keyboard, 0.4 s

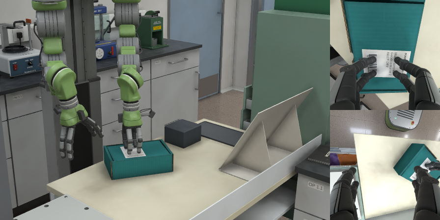R -281 635 1468, 21 97 10, 58 -21 79, 126, tips 18 -74 147, 18 74 147, -18 74 146, -18 -74 147. L -119 700 1592, 1 100 -4, 29 -5 -96, 40, tips 18 28 147, 18 -28 146, -18 -28 146, -18 28 147. Base. Camera 1607, 0 33 94, 100 0 0

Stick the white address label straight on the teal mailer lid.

R> f1 s1 L> a1 r10 w1
